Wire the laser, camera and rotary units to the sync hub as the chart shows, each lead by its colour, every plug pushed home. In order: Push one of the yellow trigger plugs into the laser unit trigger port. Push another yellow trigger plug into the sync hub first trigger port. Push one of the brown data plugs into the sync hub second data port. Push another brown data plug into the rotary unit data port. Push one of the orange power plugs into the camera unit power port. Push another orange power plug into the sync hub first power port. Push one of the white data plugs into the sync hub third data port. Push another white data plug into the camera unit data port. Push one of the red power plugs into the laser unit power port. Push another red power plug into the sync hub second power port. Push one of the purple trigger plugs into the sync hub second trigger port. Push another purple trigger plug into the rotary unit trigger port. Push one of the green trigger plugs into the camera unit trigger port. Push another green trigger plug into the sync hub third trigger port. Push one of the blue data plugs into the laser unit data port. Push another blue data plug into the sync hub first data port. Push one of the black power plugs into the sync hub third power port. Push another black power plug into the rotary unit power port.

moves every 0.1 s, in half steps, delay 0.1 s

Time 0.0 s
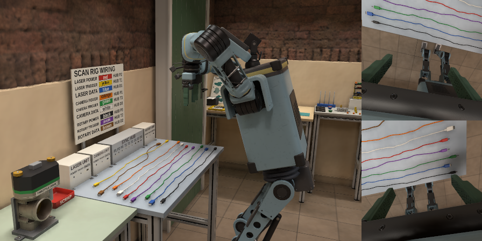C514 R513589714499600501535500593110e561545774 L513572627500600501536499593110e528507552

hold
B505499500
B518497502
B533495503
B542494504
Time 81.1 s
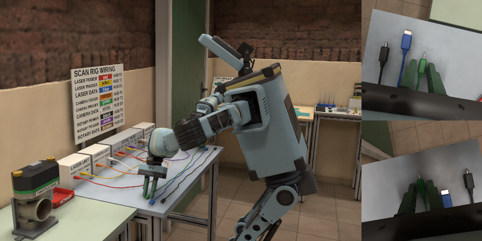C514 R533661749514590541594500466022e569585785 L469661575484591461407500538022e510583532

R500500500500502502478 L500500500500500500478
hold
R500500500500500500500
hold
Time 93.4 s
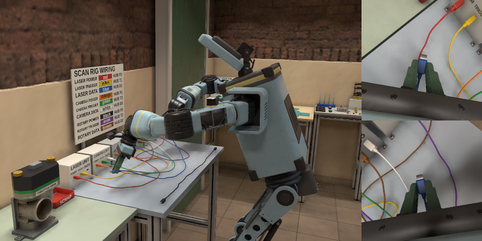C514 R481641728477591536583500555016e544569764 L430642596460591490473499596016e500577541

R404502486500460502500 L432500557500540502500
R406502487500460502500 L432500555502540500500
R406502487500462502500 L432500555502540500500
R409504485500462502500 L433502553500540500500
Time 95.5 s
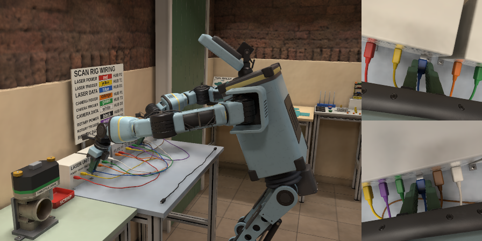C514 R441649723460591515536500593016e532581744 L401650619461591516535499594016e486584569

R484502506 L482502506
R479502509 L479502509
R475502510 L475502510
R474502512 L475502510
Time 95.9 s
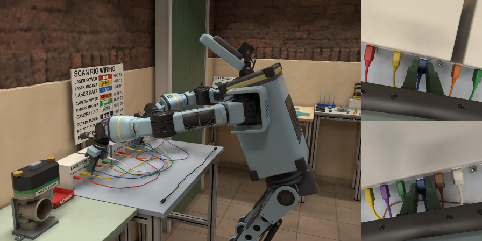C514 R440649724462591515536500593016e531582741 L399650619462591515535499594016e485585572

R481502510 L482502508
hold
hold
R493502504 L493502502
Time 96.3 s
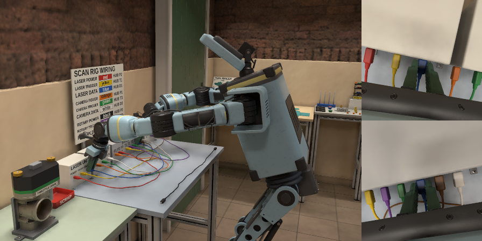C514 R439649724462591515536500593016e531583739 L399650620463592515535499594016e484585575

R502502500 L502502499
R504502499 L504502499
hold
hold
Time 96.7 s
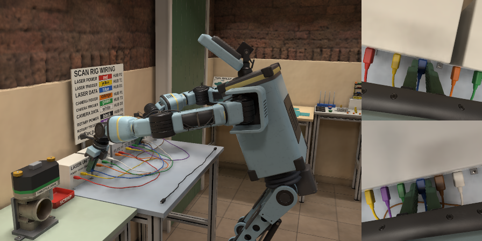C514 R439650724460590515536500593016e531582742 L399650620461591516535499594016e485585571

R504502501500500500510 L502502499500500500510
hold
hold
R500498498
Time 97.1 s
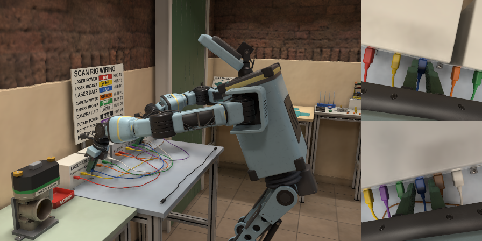C514 R440650724460590515536500593026e532582743 L399650620460590516535499594016e485585571

hold
hold
R500496500500502500500 L502496499
R504484501500508500500 L503482497500494500500
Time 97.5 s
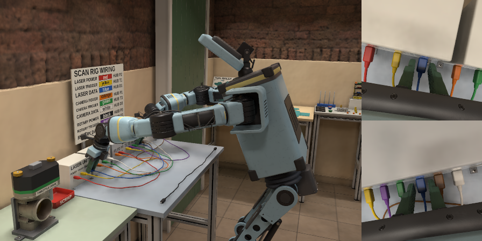C514 R440650724460590515536500593026e532582743 L399651619460590516535499594026e485585571

R512470503500514500500 L508468494500486500500e502474486
R535462507500524500500 L525458484500476500500
R560466509500534500496e518458542 L544460472500466500496
R581478512500538500500e525460550 L561476462500462500500
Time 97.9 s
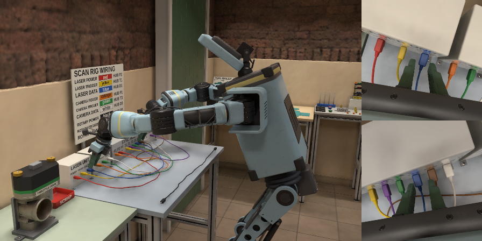C514 R445643725462590520548500588026e533578746 L403644617459590510523499597026e486580567

R596492514500538498500e528468552 L573492457500462498500
R602502513499538498500 L576500453500462498500
R602502513499538498500 L578502454500462498500
R601498515500540498500 L577498456500462500500
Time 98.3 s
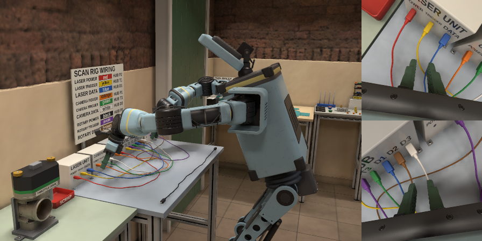C514 R465642728469590530571501571022e538571757 L418642607458591499494499600022e492577554

R604500514500540498500 L578502454500462500500
R604502514500540498500 L578502454500462498500
R602500513500538500500 L578500454500462498500
R604500512500538498500 L580500454499462498500
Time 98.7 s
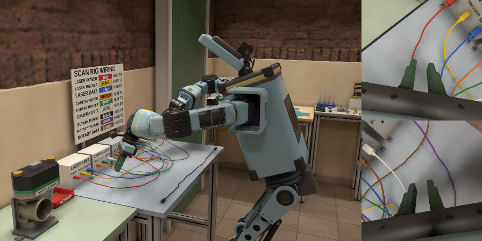C514 R487641731479590537588501548022e545568765 L435641598460591487467498594022e499577543

R604500512499540498500 L579502456498462500500
R602502511499540498500e528496528 L579502456500462500500
R604502512500540498500 L580500454500462498500e533492469
R605500510500538498500 L580500454500462498500
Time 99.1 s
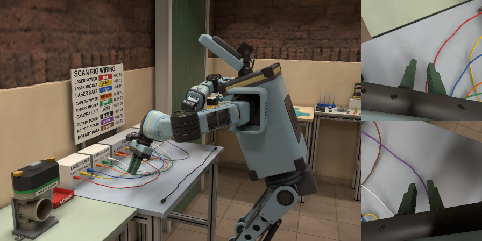C514 R509641733490591541598501521022e552568773 L452642588465591476442499581022e506577535

R605500510500538498500 L580500454499462498500
R605502510500540498500 L582504455499460498500
R603502510500540498500 L579504456500460500500
R603510510500540498500 L579512456500462500500
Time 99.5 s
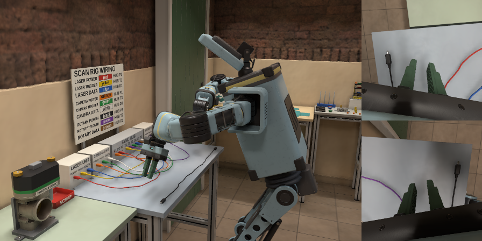C514 R531641736502591542600501493022e559569779 L470642578474591467421499561022e514576528

R599518509500538498500 L577518458499464498500
R579522508500532498500 L562522466499468498500
R552522505500524498500 L543522478500476500500
R528514503500514498500 L521516489500486500500
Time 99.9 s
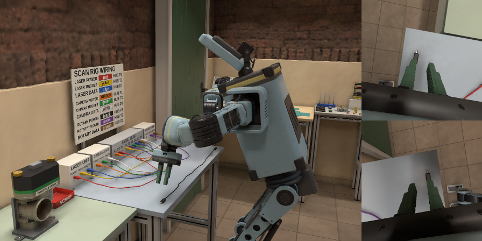C514 R549645738513590541595501468022e567573785 L484646570483591462408499539022e522577523

hold
L500500500
hold
R500502500 L500502500
R502514500e500502502 L499512498
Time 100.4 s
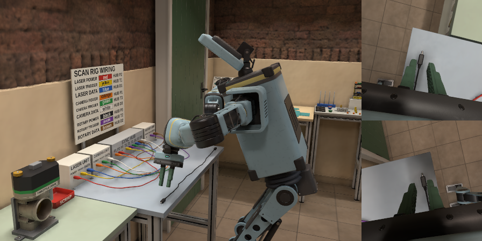C514 R551646738515590540593501464022e569575786 L486647569485591461407499536022e524577522

R503530503e500508502 L498528493
R505548505 L494548490
R504560507 L495560488
R502554507 L496554491
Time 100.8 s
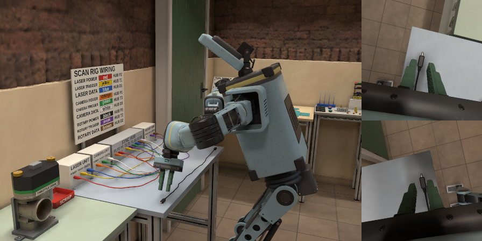C514 R552652739515590540593500464022e568578785 L485653568485591461407500536022e523578522

R503538505 L497536495
R501518502 L500518498
R500506500
hold
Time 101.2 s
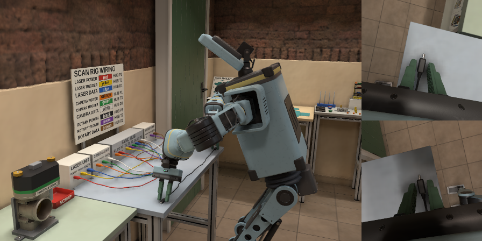C514 R552661740515590540593500464022e569583785 L485661567485591461407500536022e521580524

R500500500500500502478 L500500500500502500478
hold
hold
hold
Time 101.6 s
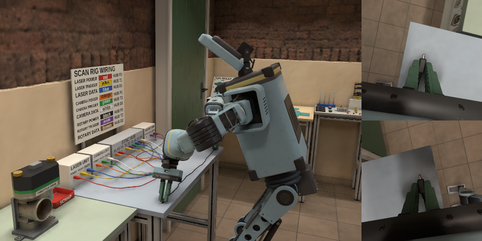C514 R552661740514591540593501464012e569583785 L485661567484591461407500537012e521580523

hold
hold
R496484501500496500500 L497482503500504500500
R489466501500488500500 L493464513500512500500
R474450504498478500500 L484450531500520500500
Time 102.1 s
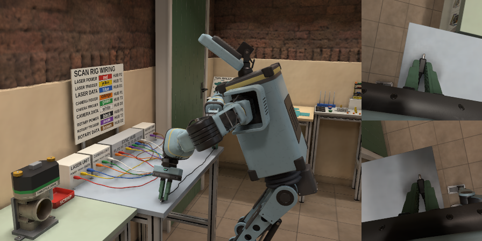C514 R552659740513591540594501466012e569582785 L484659567483591461408499539012e522580523

R457442508500472500500 L476444554500528498500
R441442512500468498500e492450498 L467442572500532498500e455490530
R433446514500466498500e493452496 L460446585500532500500
R426458514500468500500e491460494 L456456592500532500500
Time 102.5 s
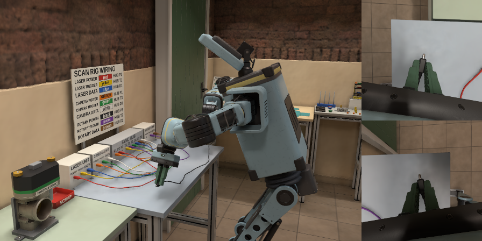C514 R542647742505591542599500487012e569573786 L479647580476591466418500557012e517578526

R424474514500468502500 L457472596500532500500
R422488515500468502500 L457484598500532500500
R420496515500466500500 L456494602500534500500
R420500515500466500500 L456500602502534500500
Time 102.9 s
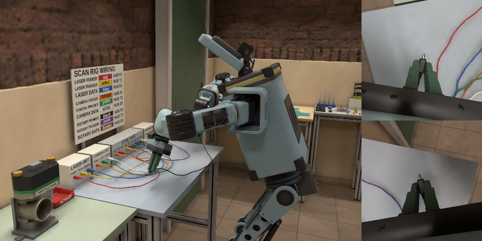C514 R525642745495591542599500511012e567567784 L470641600469591472434500575012e502577539

R420500515500466502500 L456502602502534500500
R420500513500466502500 L456500602501532502500e454496575
R420502513500466502500 L456500602501532502500
R420502515500468502500 L456500602500534500500
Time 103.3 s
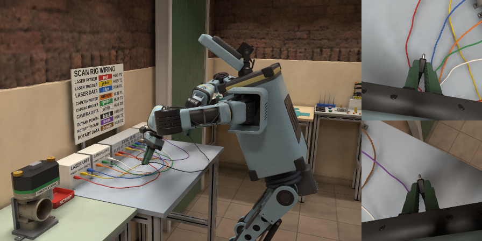C514 R508642747485591540593500536012e564567782 L460641623463591481454499589012e491577555

R422500513500468500500e483494487 L456500600500534500500
R423500511500466500500e481492485 L458500601502532500500
R420500513500466502500 L457498603502532500500
R422500513500468502500 L457500603502532500500
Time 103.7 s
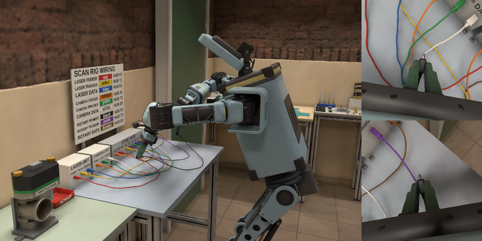C514 R491641750476591535582500558012e560566779 L451641645460591491477500597012e484577572

R423502511500468500500 L458502601502534500500
R423500511500466500500 L458500601500534500500
R423500511500466502500 L458500601500532500500
R422500513500466502500 L457500603501532502500
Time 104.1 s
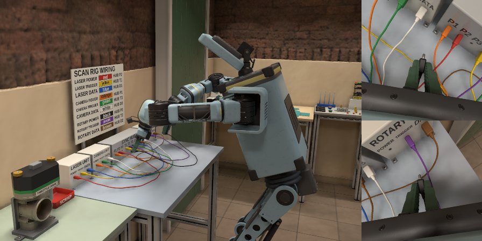C514 R474642753468591528565500576012e555567776 L442641667459591501502500600012e481578589

R425502512500468502500 L458502599501534502500
R436512509500468502500 L464516584502534500500
R451526504500468500500 L476530564502530500500
R470536503500476500500 L486542538500524500500
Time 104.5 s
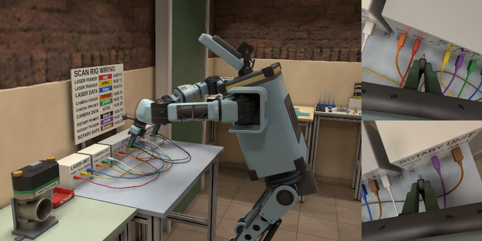C514 R459643755462591519545500589012e550571771 L434644686460591512526499597012e482580607

R487538501500484500500 L494540515500516500500
R498526500 L498528501
hold
hold
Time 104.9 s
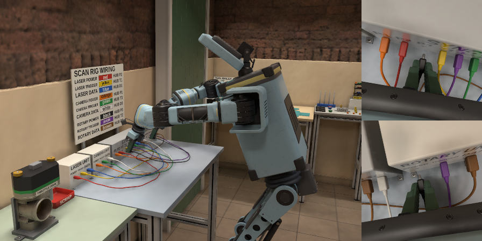C514 R456650755460591515536500593012e548576770 L432651690461591516535499594012e483585612

hold
R496500501 L495500497
R491500502 L489500495
R491500502 L486500498
R491500504 L489500501
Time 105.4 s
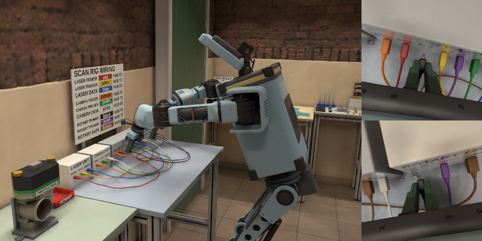C514 R456650755461591515536500593012e548576769 L431650689461591516535499594012e483585612

R491500504 L491500504
R491500504 L491500504
R491500504 L491500504
R488500505 L489500503
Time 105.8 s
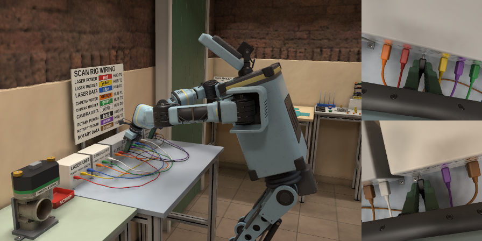C514 R454650756461591515536500593012e547577768 L429651690462591516535499594012e484585614

R482502508 L482502506
R477502509 L477502509
R475502510501500502500 L475502510
R472502512 L473502510
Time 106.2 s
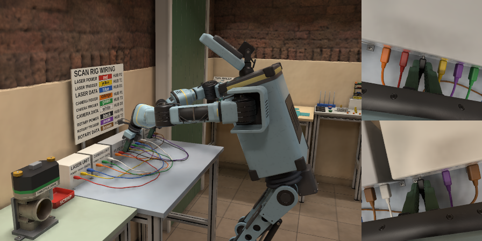C514 R453649756462591515536500593012e545578765 L428650690463592515535499594012e485586616

L475502510503502505500
R480502507
hold
hold
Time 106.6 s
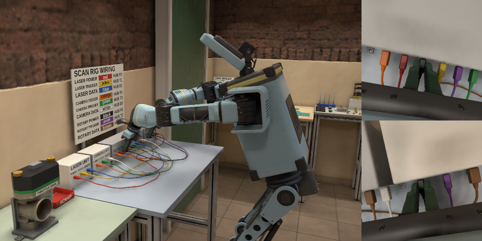C514 R452649757462591515536500593012e544579764 L427650691463592515536499593012e485586618

R493502502 L493502502
R502502499 L502502499
R505502497 L505502497
hold
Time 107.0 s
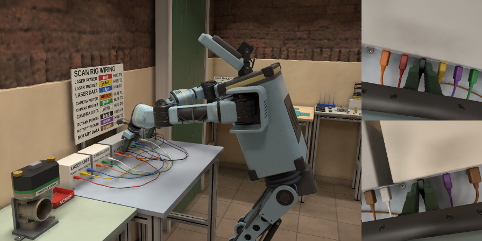C514 R451649757460590515536500593012e545578766 L427650691461591516536499593012e484585615

hold
R504502499498500500510 L504500499499500498510
hold
R502500499 L502500499
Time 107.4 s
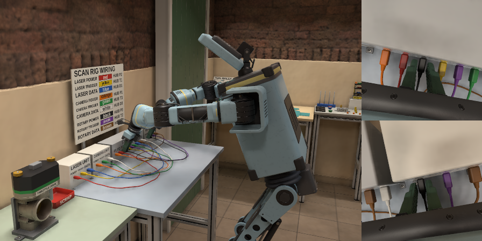C514 R452650757460590515536501593022e546578767 L427651691461591516536499593022e484585615

hold
R500498500 L498498500
R500488500 L500490500
R504476499 L504476499
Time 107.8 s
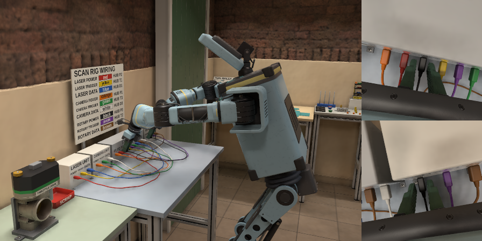C514 R452649756460591515536501593022e546578767 L427650690462591516536499593022e484585615

R516456494 L516456494
R530444487e523454524 L530442487
R551438480 L552438480
R568444474 L568444474
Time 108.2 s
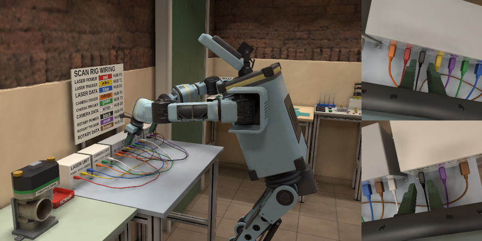C514 R457639755460590515536501593022e549571770 L432640689461591516536499593022e483580610

R570448475 L569448472
R562454476 L562456476
R544468482 L544468482
R525482490 L525482490
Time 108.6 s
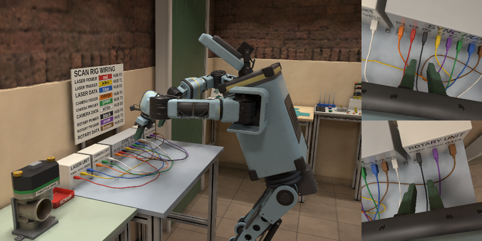C514 R471629749459590515536501593022e558563778 L446630683461591516536499593022e481573599

R512492495 L511492497
L504498499500498500500
hold
hold
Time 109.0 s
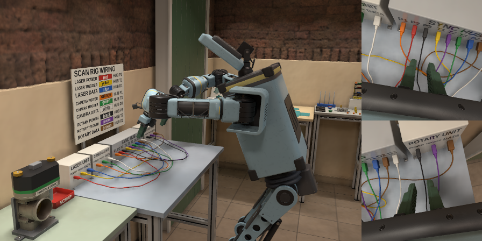C514 R473627749460590515536501593022e560561779 L448628682461591516535499594022e481572597

hold
hold
hold
hold
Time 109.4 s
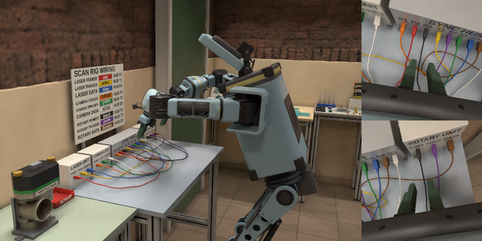C514 R473627748460590515536501593022e560561779 L448628682461591516535499594022e481572597

hold
hold
hold
hold
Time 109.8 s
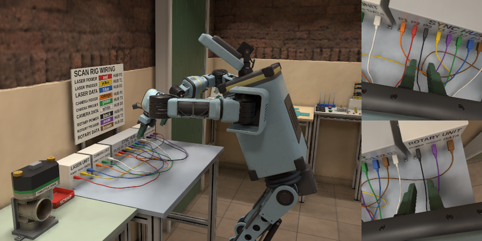C514 R473627749460590515536501593022e560561779 L448628682461591516535499594022e481572597

done
